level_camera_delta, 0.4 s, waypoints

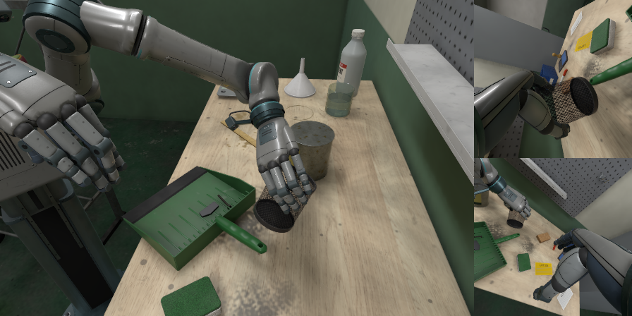R -201 218 276, 0 100 0, 96 0 -28, 93, tips 15 -10 122, 21 103 119, 4 105 123, -13 105 119, -28 101 98. L 82 402 393, 48 82 -31, 24 22 95, 73, tips 16 -2 123, 21 -90 122, 4 -90 123, -12 -84 119, -28 -85 106. Camera 1461, -3 63 78, 100 4 0

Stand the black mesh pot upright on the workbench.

R500500500 L570510470509497466485t501478498i499520500m500501500r500502500l500500500
